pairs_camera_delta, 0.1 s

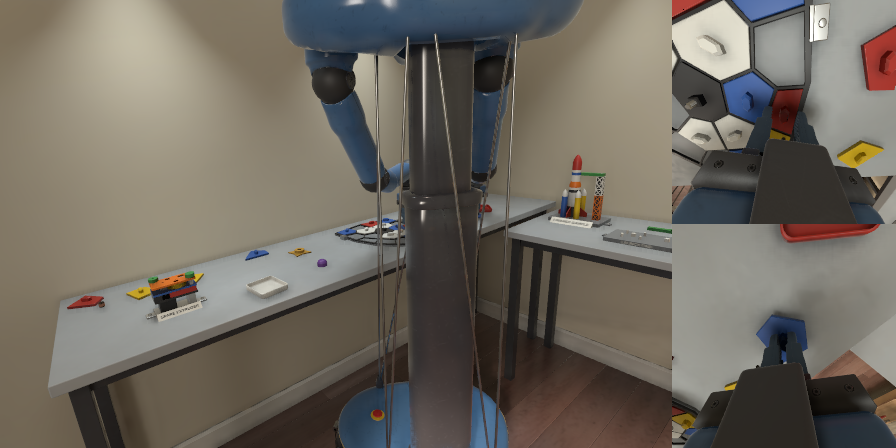R 626 -53 1594, 8 96 26, 99 -5 -13, 12. L 315 -14 1511, 8 96 26, 94 -15 29, 34. Base. Camera 445, -8 -96 -26

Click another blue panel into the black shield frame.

R: position x=-14 y=-19 z=-11 rotation rx=-0.2 ry=-1.4 rz=-0.4 grip=-12 | L: position x=-17 y=-18 z=-11 rotation rx=-0.1 ry=-0.2 rz=-0.1 | base forward=+0 left=+0 turn_left=+0.0
